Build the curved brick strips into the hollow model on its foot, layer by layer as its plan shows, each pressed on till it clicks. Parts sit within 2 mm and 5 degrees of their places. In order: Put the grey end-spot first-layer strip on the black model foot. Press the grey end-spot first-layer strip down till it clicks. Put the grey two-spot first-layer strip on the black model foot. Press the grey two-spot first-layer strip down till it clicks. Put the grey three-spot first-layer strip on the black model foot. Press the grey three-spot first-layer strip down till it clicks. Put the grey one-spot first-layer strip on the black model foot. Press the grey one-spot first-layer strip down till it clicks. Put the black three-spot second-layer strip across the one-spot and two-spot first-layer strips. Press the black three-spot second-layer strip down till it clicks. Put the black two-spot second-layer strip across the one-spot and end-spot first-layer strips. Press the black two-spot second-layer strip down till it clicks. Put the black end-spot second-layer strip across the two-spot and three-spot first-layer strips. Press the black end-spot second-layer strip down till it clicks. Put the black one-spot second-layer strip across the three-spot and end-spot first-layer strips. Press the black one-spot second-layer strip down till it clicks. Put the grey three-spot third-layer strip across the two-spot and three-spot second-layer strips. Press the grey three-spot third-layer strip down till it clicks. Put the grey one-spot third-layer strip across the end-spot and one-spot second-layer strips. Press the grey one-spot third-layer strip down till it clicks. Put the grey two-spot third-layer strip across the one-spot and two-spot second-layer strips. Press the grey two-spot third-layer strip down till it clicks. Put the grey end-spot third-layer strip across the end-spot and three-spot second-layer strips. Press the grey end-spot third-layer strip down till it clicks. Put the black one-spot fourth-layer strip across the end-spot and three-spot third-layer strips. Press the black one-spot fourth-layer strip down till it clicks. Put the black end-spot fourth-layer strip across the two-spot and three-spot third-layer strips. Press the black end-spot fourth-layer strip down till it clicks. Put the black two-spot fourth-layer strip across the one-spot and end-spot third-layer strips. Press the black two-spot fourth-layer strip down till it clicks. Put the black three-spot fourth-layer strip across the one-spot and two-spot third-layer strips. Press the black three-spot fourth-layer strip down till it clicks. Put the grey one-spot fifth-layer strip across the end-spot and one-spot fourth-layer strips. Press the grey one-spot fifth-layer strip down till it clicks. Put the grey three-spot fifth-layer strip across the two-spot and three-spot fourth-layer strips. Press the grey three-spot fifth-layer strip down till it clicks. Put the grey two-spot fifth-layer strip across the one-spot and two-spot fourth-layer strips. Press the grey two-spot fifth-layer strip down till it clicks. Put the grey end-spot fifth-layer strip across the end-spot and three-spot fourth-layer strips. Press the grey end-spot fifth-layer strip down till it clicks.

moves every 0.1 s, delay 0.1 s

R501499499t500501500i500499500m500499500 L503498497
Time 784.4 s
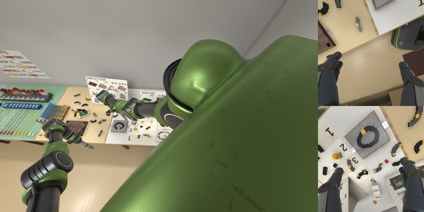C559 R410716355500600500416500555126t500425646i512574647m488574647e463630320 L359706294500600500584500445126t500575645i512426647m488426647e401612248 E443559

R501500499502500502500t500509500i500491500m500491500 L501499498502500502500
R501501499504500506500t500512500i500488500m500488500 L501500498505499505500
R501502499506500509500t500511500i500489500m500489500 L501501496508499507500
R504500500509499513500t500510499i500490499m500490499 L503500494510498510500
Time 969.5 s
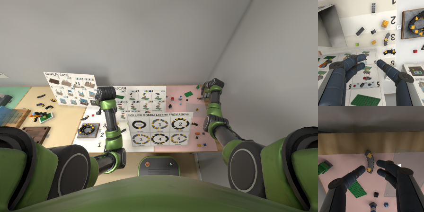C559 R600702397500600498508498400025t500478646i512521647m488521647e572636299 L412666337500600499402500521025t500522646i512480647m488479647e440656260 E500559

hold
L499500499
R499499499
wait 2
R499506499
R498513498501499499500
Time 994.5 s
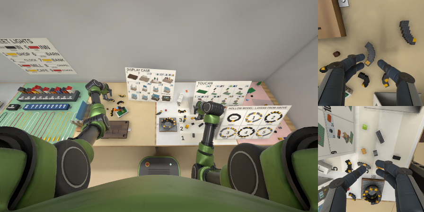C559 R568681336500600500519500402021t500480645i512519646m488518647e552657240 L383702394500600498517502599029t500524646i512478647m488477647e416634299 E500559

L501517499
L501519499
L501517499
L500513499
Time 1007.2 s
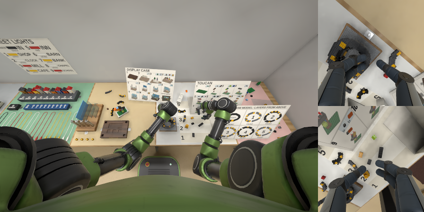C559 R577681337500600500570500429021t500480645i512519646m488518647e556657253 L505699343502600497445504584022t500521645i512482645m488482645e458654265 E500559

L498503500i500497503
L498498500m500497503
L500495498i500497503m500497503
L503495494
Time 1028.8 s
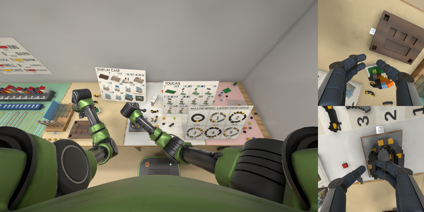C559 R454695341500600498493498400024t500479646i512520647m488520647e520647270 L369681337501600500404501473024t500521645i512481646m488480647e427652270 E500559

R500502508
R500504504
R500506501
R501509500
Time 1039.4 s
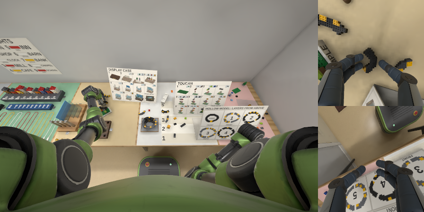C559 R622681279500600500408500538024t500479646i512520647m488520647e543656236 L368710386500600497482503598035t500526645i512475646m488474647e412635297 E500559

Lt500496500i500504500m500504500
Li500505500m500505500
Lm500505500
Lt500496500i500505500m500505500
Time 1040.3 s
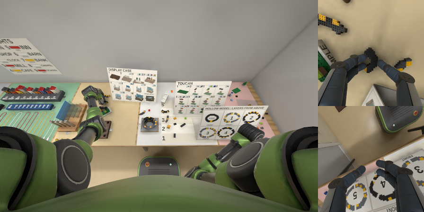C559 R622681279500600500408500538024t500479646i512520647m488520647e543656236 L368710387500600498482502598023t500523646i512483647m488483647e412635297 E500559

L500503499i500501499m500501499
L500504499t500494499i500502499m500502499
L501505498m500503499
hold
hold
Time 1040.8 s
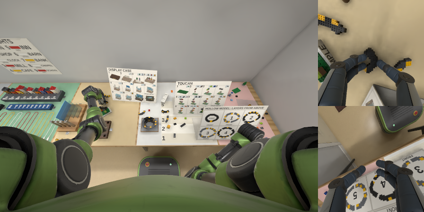C559 R622681279500600500408500538024t500479646i512520647m488520647e542656236 L368710387500600498482502598022t500522645i512482646m488482647e412635297 E500559

L501492497
L501478497499501500500
L501457498500506500500
L503440498500512500500
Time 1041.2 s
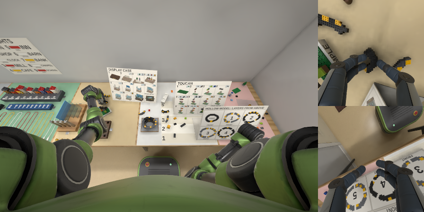C559 R622681279500600500408500538024t500479646i512520647m488520647e543656236 L368707386500600498483502598022t500521645i512482646m488482647e413635296 E500559

L517435491500519499500
L534440483500525499500
L554458474500528499500
L567476468500529499500
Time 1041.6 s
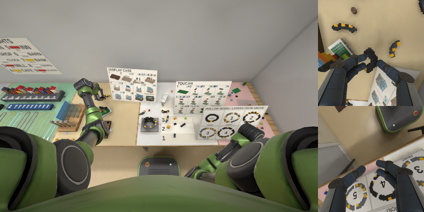C559 R622681279500600500408500538024t500479646i512520647m488520647e543656236 L374687384500600498504502600022t500521645i512482646m488482647e415639293 E500559

L576491464500530499500
L578496462500530499500
L579498462500530499500
L579499463500530499500
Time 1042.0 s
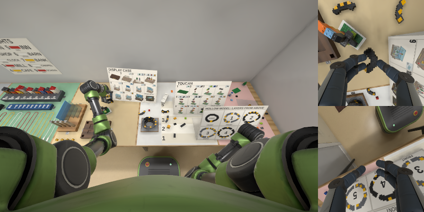C559 R622681279500600500408500538024t500479646i512520647m488520647e543656236 L398683373499600499536501593022t500521645i512482646m488482647e425647281 E500559

L579500463499530499500
L579500463499530499500
L579499463500529499500
L579499462500529499500
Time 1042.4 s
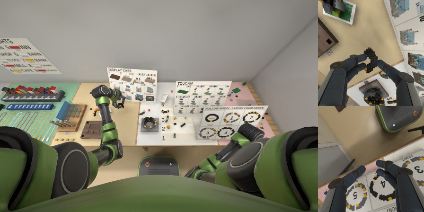C559 R622681279500600500408500538024t500479646i512520647m488520647e543656236 L423683361499600499565501576022t500521645i512482646m488482647e434653270 E500559

L579499462500529499500
L579499462500530499500
L579499463499530499500
L579499463499530498500
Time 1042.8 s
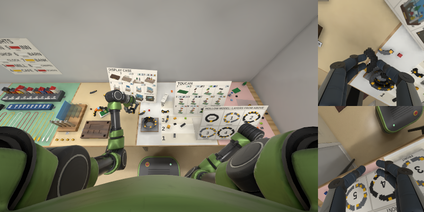C559 R622681279500600500408500538024t500479646i512520647m488520647e542656236 L449683349499600500586501551022t500521645i512482646m488482647e440656260 E500559

L578500463499530499500
L577500463500529499500
L570499466500526499500
L560499471500523498500
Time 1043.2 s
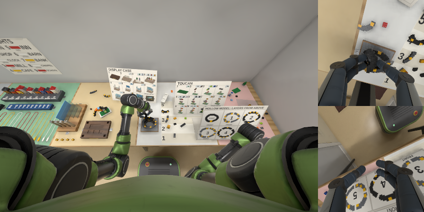C559 R622681279500600500408500538024t500479646i512520647m488520647e542656236 L474683337499600500598501520022t500521645i512482646m488482647e443656254 E500559

L546500477499518498500
L534500483499513499500
L520500490
hold
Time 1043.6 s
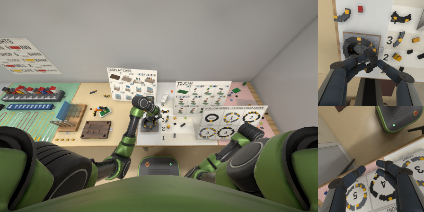C559 R622682279500600500408500538024t500479646i512520647m488520647e542656236 L489683330499600500600501500022t500521645i512482646m488482647e445657254 E500559

L503500498500501499500
hold
hold
hold
hold
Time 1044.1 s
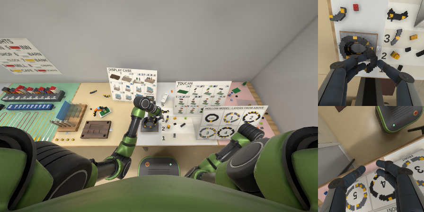C559 R622682279500600500408500538024t500479646i512520647m488520647e542656236 L491683330500600500600500499022t500521645i512482646m488482647e445656254 E500559

hold
L499500499
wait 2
R499497499 L499498499
R499492499e500493500 L499492499e500493500
R500484499e500484500 L499483499e500484500
R500475499e501476500 L499474499e500476500
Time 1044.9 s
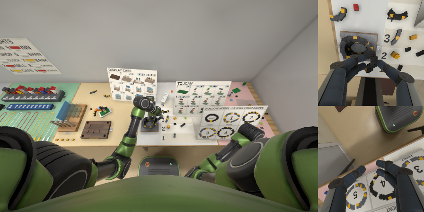C559 R622681279500600500408500538024t500479646i512520647m488520647e542657236 L490682330500600500600500499022t500521645i512482646m488482647e445657254 E500559

R500467499e502473502 L499467499e501472502
R499466499e502472502 L499466499e501472502
R499468499e501472501 L500469499e500472501
R499471499e500472500 L500471499e500472500
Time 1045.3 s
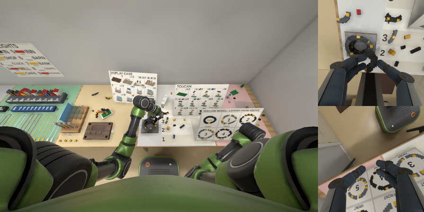C559 R622680279500600500408500538024t500479646i512520647m488520647e543657237 L490681330500600500600500499022t500521645i512482646m488482647e445658254 E500559

R499472499e500472500 L500472499e500472500
R499472499e500472500 L499472499e500472500
R499472499e500472500 L499472499e500472500
R500475499e499472499 L499475499e500472499
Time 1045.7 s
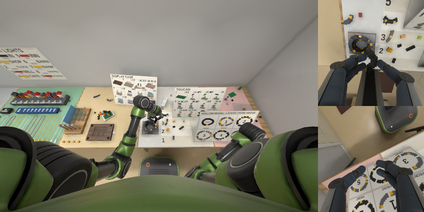C559 R622680279500600500408500538024t500479646i512520647m488520647e543657237 L490681330500600500600500499022t500521645i512482646m488482647e445658254 E500559

R500481499e498474498 L500481499e499475497
hold
hold
L499499499
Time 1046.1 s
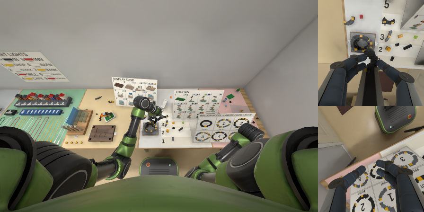C559 R622682279500600500408500538024t500479646i512520647m488520647e542657236 L491683330500600500600500499022t500521645i512482646m488482647e445657254 E500559

hold
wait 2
L499509498
L499521498
L499537499
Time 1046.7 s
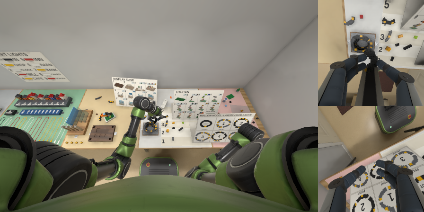C559 R622682279500600500408500538024t500479646i512520647m488520647e542656236 L490683330500600500600500499022t500521645i512482646m488482647e445657253 E500559

L499548499500500501500
L499558500
L499564499501500501500
L499561499
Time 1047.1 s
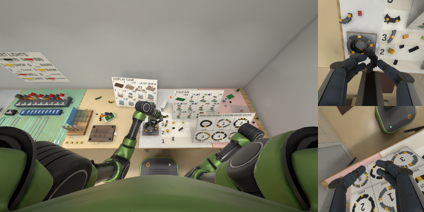C559 R622682279500600500408500538024t500479646i512520647m488520647e542656236 L490698330499600499600501499022t500521645i512482646m488482647e444657251 E500559

L499553499501500501500
L499540499
L499528499
L499516499i500503500m500505498
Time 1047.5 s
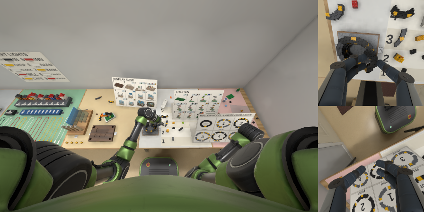C559 R622682279500600500408500538024t500479646i512520647m488520647e542656236 L490716330498600500600502499022t500521645i512482646m488482647e444657249 E500559

hold
hold
hold
hold
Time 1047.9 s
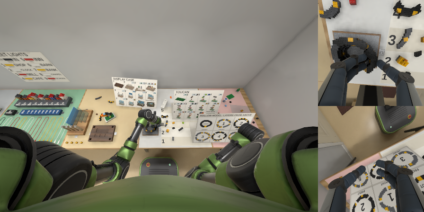C559 R622682279500600500408500538024t500479646i512520647m488520647e542656236 L490720330498600500600502498022t500522645i512482647m488483646e444657249 E500559

L500502499
L500504499
L500505499
L499505499
L498505499
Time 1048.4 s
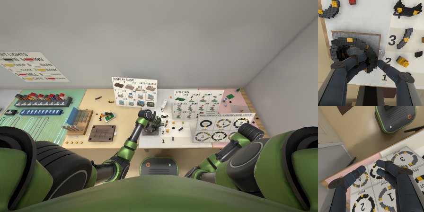C559 R622682279500600500408500538024t500479646i512520647m488520647e542656236 L490722330498600500600502499022t500522645i512482647m488483646e444657249 E500559

L497504500
L497503500i500503499m500503499
L498502501
hold
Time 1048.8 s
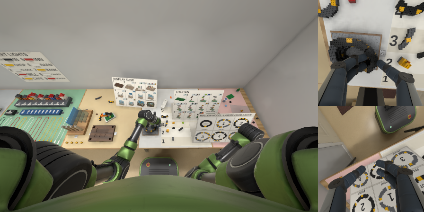C559 R622682279500600500408500538024t500479646i512520647m488520647e542656236 L490723330498600500600502499022t500522645i512482647m488483646e444657250 E500559

L500501499
L500501499
hold
L499500499
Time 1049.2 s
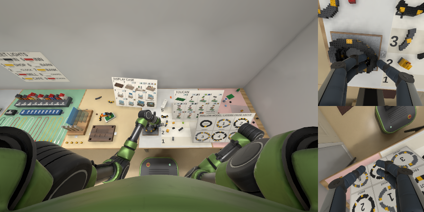C559 R622682279500600500408500538024t500479646i512520647m488520647e542656236 L489724330498600500600502499022t500522645i512482647m488483646e444657250 E500559

hold
hold
Lt500498499i500502499m500502499
Lt500499500i500500501m500501500
Lt500502500i500498500m500498500
